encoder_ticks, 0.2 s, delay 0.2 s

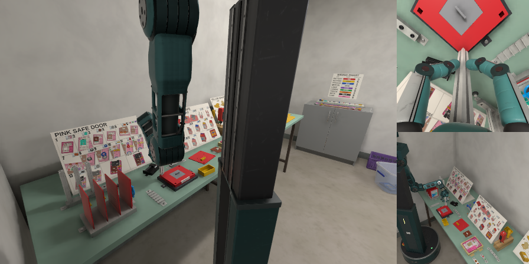R joints 67 5 96 -33 -77 -122, 168 -365 105, 1 -2 -100, 56 83 -1, 14, tips 0 -15 152, 13 7 151, -14 8 152. Torso joints 822. Base. Camera 59 439 559, -9 -93 -35, -100 9 1
2815,2102,3143,1670,1166,654,14,0,-15,152,13,7,151,-14,8,152,822,0,0,2048

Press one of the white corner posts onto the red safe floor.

2815,2102,3117,1666,1188,669,1,0,-3,146,-2,1,143,3,-3,142,822,0,0,2048
